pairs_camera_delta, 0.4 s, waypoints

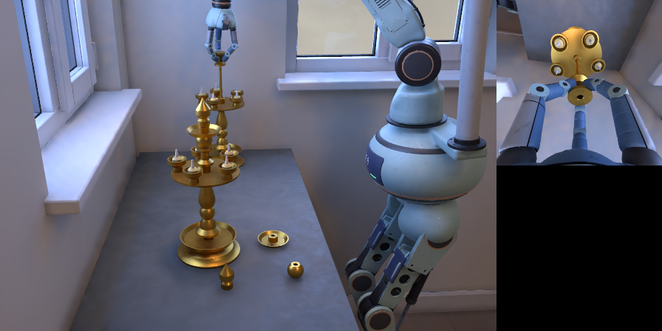R -87 -337 1546, -6 90 44, -95 -19 26, 14, tips 0 -14 146, 12 8 146, -14 10 146. Base. Camera 648, -1 -92 -39

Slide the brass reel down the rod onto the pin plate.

position x=+0 y=+9 z=+4 grip=-14 thumb thumb_x=+1 thumb_y=+8 thumb_z=-4 index index_x=-12 index_y=-4 index_z=-6 middle middle_x=+14 middle_y=-9 middle_z=-8
